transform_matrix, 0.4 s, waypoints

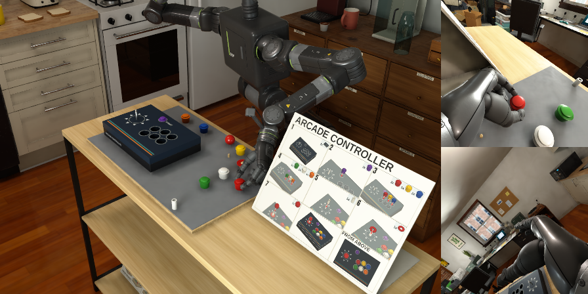R 395 -113 468, 34 94 -3, 93 -33 16, 96, tips 15 -12 123, 21 106 124, 4 106 125, -13 107 122, -28 104 102. L 436 629 37, 70 -9 -71, -13 -99 0, 18, tips 15 -22 125, 15 -67 125, 7 -44 73, -10 -41 65, -21 -39 58. Camera 1039 1645 909, -39 -75 -54, -89 46 0
right matrix: -0.138 0.931 0.337 0.395 0.083 -0.328 0.941 -0.113 0.987 0.158 -0.032 0.468; gripper: 0.096; thumb: 0.015 -0.012 0.123; index: 0.021 0.106 0.124; middle: 0.004 0.106 0.125; ring: -0.013 0.107 0.122; little: -0.028 0.104 0.102
left matrix: 0.702 -0.128 0.701 0.436 -0.090 -0.992 -0.090 0.629 0.707 0.000 -0.708 0.037; gripper: 0.018; thumb: 0.015 -0.022 0.125; index: 0.015 -0.067 0.125; middle: 0.007 -0.044 0.073; ring: -0.010 -0.041 0.065; little: -0.021 -0.039 0.058

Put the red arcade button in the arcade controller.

right matrix: -0.137 0.931 0.338 0.395 0.083 -0.330 0.940 -0.113 0.987 0.157 -0.032 0.469
left matrix: 0.699 -0.129 0.703 0.447 -0.086 -0.992 -0.096 0.599 0.710 0.006 -0.704 0.077; gripper: 0.003; thumb: 0.015 -0.032 0.122; index: 0.016 -0.059 0.123; middle: 0.007 -0.044 0.069; ring: -0.010 -0.041 0.060; little: -0.020 -0.039 0.055
